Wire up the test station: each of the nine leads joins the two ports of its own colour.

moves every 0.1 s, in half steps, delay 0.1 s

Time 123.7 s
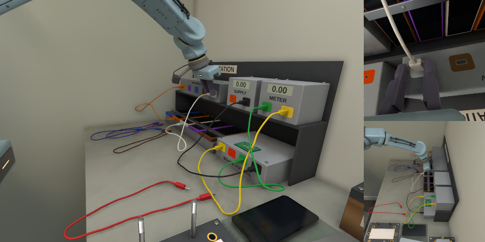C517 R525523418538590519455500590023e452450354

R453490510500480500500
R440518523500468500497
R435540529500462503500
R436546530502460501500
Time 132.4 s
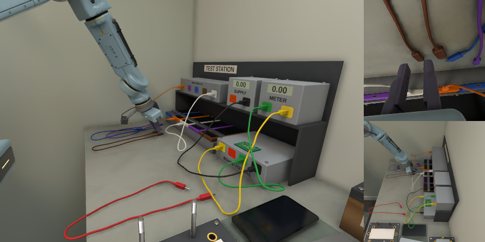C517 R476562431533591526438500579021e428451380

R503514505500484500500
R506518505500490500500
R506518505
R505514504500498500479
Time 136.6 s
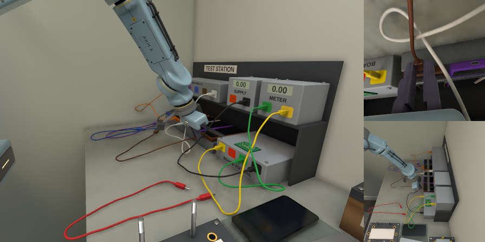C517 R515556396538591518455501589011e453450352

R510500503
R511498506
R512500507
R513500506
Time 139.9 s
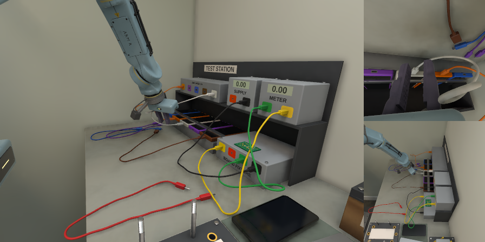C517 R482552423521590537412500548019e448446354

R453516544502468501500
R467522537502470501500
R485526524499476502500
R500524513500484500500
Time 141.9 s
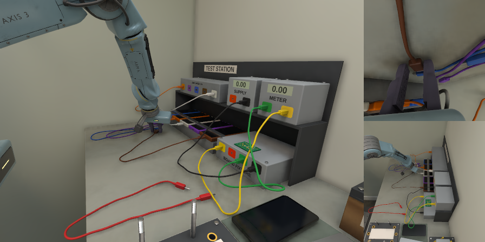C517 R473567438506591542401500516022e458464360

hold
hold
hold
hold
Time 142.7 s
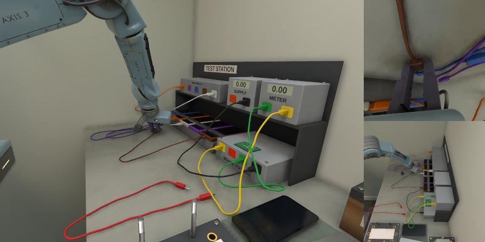C517 R473566437507591542401500517015e457463359

R511420468500526500500
R519422471500532500500
R526436478497534500500
R531442484499538502500
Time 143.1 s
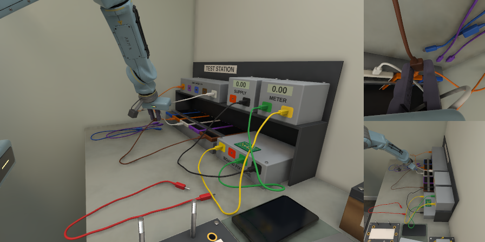C517 R475551431514590541406500534015e450448354

R534448487500538500500
R540450489500536500500
R548454493498536499500
R556456495500538500500
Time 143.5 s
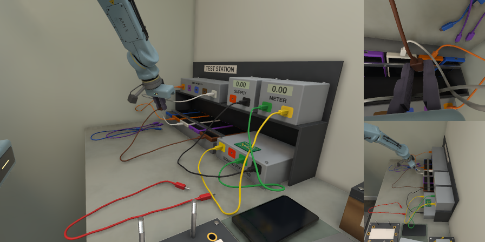C517 R481540428523591536417499556015e443441353

R562458500500538500500
R576462503500536500500e510514510
R583464506498536499500e517526514
R585470507500534500500e520534519
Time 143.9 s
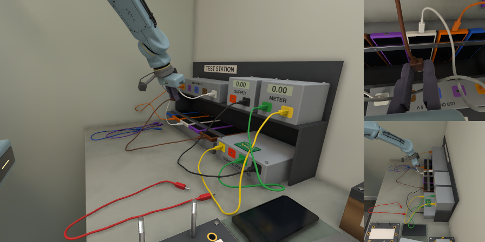C517 R496529427533591527438499579015e442441355

R579476511500528500500
R559484513500516500500
R535494511501506498500
R518498507
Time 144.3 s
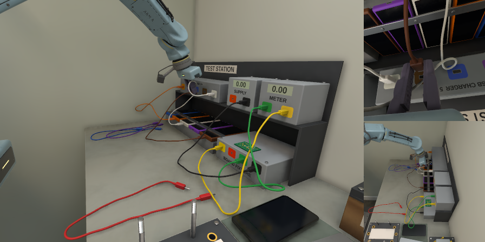C517 R511524429537591520454499589015e447449359

R509502505
hold
hold
hold
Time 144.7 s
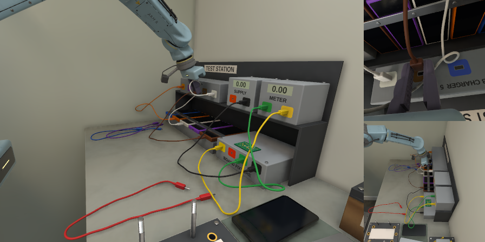C517 R515524430538590520455499590015e448451360

R503498500
R506498499
R506498499
R506498499497500500500
R506498499
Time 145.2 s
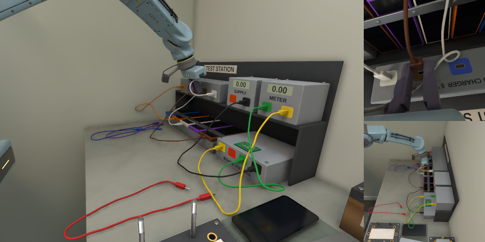C517 R516524430538590520455499589015e448451360

R506500502
R507500504
R509500505
R509500505
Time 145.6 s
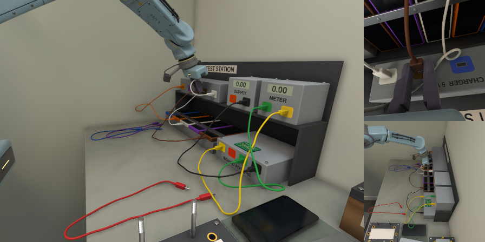C517 R517523431538591519456500590015e449452361

R509498505
R511498506
R513498506501500498500
R513498506
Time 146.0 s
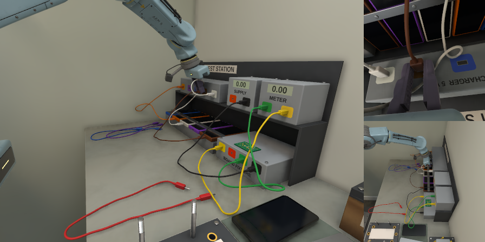C517 R518523431537591518456500590015e450455362

R513498506
hold
R513498506
hold
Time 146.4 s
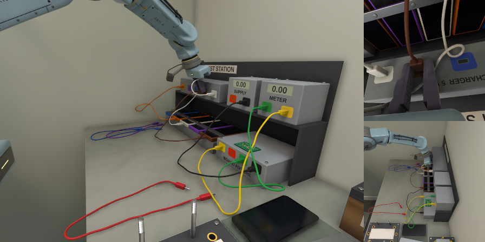C517 R519523432536591518456500590015e450456363

hold
R506500502
R500500500
hold
R498498499
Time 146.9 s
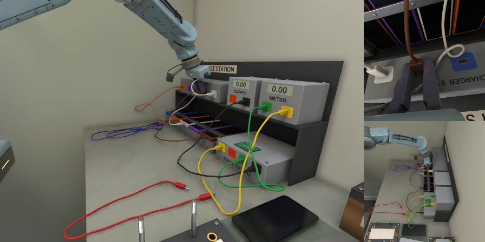C517 R519523432537591519456500590015e450455362

hold
hold
R498498499500500500510
R498498499500500500508
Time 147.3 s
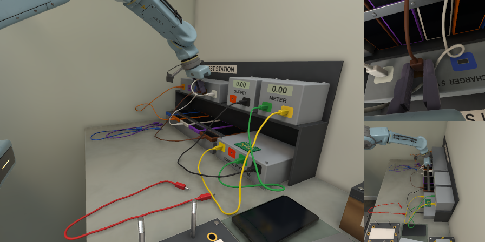C517 R519524432538591519456500590015e450455362

hold
hold
R500500500
R497498503
R492488504
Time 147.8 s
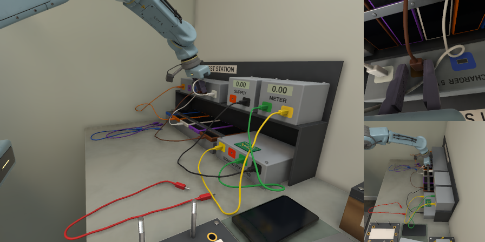C517 R519523432538591519456499590023e450455362

R483472499
R459478503500496500500
R429508514500490500500
R409540526500484500500
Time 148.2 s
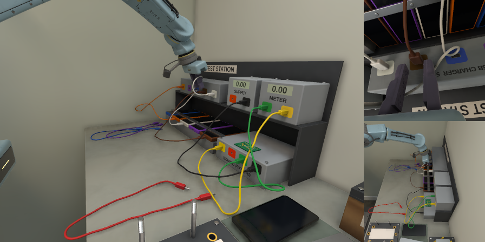C517 R515519432538591520455499589023e447450361

R409554529500484500500
R408560530500482500484
R411562530499482502500
R408564530499484502500
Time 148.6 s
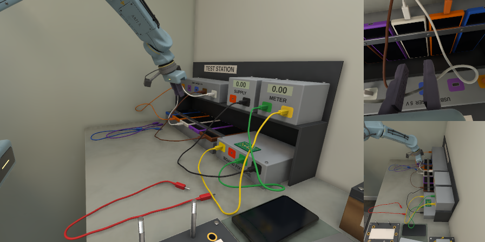C517 R498528437536590523446500584023e440446365

R411562530500484500500e472506534
R411560530500484500500e472510537
R409564529500482500500
R418564536500482500500
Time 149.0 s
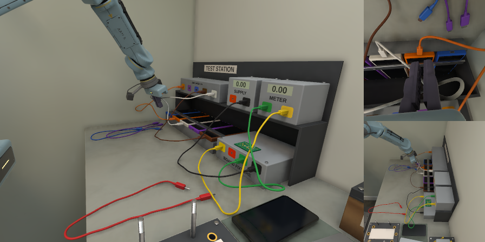C517 R476543445532591528434500576005e434447372

R435566545500484500500
R478558549500488500500
R533534548500492500500
R560516537
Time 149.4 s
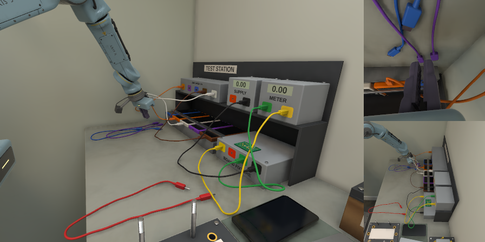C517 R463557454528591531426500567005e429455382

R549506525
R527502514
R515500507
R509500502500500500512
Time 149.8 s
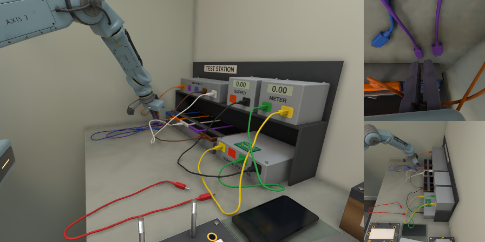C517 R472559460528591532425500566005e436464383

hold
hold
hold
hold
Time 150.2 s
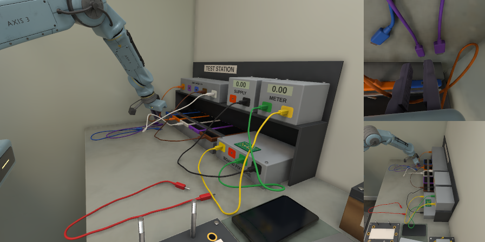C517 R474559461528591532425500566017e437465383

hold
hold
hold
hold
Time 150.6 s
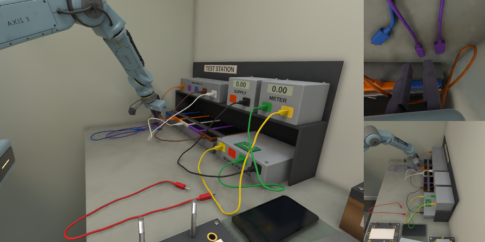C517 R474559461528591532425500566017e437465383

hold
hold
hold
R503512505500504500500
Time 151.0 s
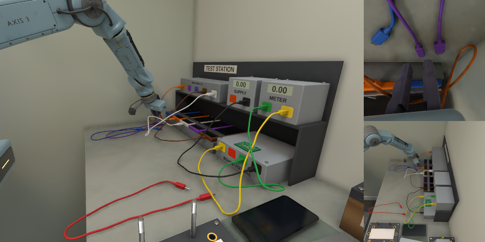C517 R474559461528591532425500566017e437465383

R507526511500506500500
R508532512500504500500
R508526509
R505520507
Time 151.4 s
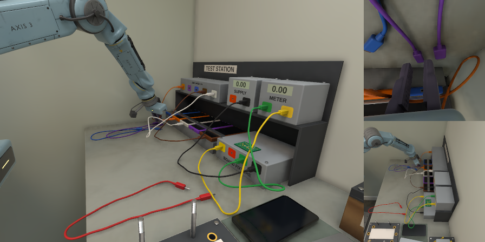C517 R474563462528591531427500568017e437469385

R505516507
hold
hold
hold
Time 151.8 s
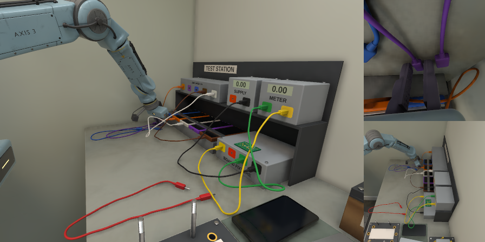C517 R476567463529591531427500568017e438473387

R500500500500502500483
hold
R499500502500500500500
hold
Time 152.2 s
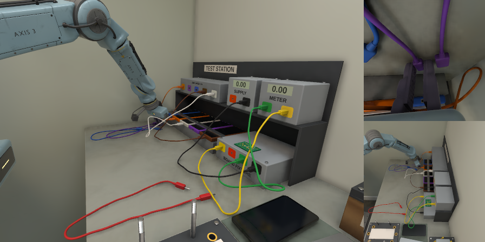C517 R476567463529591531427500569012e437473387

R500500500
hold
hold
hold
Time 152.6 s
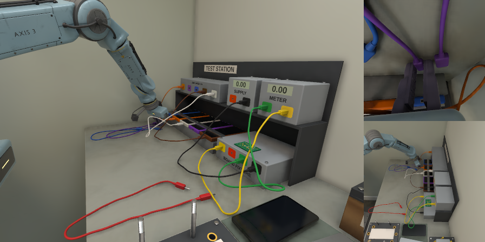C517 R476567464529591531427500569011e437473387

R493488496
R480474489
R459468477500502500500
R441470464
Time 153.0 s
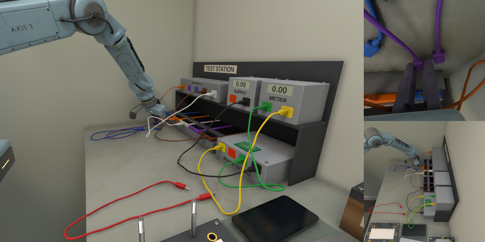C517 R473564462529591531427500569011e436469386

R433474458500504500500
R433476458500504500500
R449484468
R467490478497502500500
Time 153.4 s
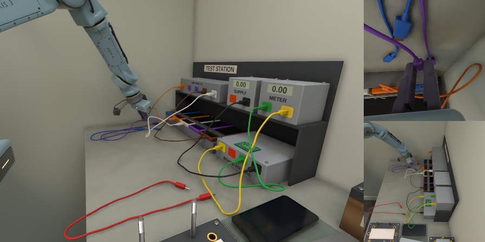C517 R459558454530590531429499570011e425455385

R483496489
hold
hold
hold
